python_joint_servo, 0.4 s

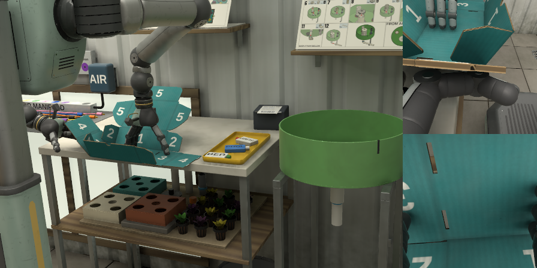R joints 90 19 -122 101 -59 -6 83, 459 -86 840, 0 0 -100, 5 100 0, 126, tips 0 -75 145, 23 74 146, 0 74 147, -23 74 147. L joints 48 67 -96 98 -13 41 120, 397 165 863, 3 -93 -35, -100 -2 -3, 126, tips 0 98 131, 23 22 100, 0 -77 146, -23 -75 147. Torso joints 800. Base. Camera -975 -1035 1371, 85 44 -28, 44 -89 -6
right.servo_j([1.575, 0.323, -2.125, 1.759, -1.027, -0.096, 1.454])
right.gripper.move(0.126)
right.move_thumb(0.000, -0.075, 0.145)
right.move_index(0.023, 0.074, 0.146)
right.move_middle(0.000, 0.074, 0.147)
right.move_ring(-0.023, 0.074, 0.147)
left.servo_j([0.837, 1.162, -1.681, 1.718, -0.236, 0.712, 2.098])
left.gripper.move(0.126)
left.move_thumb(0.000, 0.098, 0.131)
left.move_index(0.023, 0.022, 0.100)
left.move_middle(0.000, -0.077, 0.146)
left.move_ring(-0.023, -0.075, 0.147)
torso.move(0.800)
base.move(0.000, 0.000, 0.000)

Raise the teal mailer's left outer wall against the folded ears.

right.servo_j([1.554, 0.311, -2.131, 1.731, -1.009, -0.102, 1.422])
right.move_thumb(0.000, -0.075, 0.144)
right.move_index(0.023, 0.074, 0.147)
right.move_middle(0.000, 0.073, 0.147)
right.move_ring(-0.023, 0.074, 0.146)
left.servo_j([0.838, 1.158, -1.681, 1.713, -0.237, 0.715, 2.099])
left.move_middle(0.000, -0.076, 0.147)
left.move_ring(-0.023, -0.074, 0.147)
